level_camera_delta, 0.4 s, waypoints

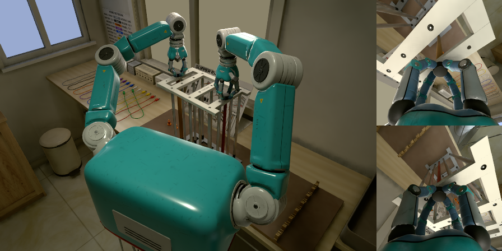R 124 521 867, 0 100 0, -81 0 58, 21, tips 0 -17 122, 17 0 122, 0 17 122, -17 0 122. L -62 522 1065, -1 100 0, -66 -1 -75, 21, tips 0 18 122, 15 0 121, 0 -17 121, -20 0 122. Base. Camera 946, -2 61 80, 100 3 0

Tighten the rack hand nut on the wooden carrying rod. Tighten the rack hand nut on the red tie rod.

R501500500500500500505t500497500i503500500m500503500r497500500 L501500499500501500505t500503500i503500500m500497500r497500500 B500500500
